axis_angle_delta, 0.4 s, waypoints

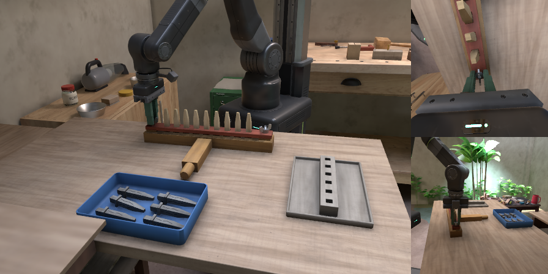R 504 -116 70, 0 0 -100, 94 34 0, 18. Base. Camera 1161 692 469, -68 -61 -41, -65 76 -4

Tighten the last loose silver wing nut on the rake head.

position: 0.0 0.0 -0.1; rotation: 0.00 -0.01 -1.00 54.7; gripper: 0.0
base: 0.0 0.0 0.0
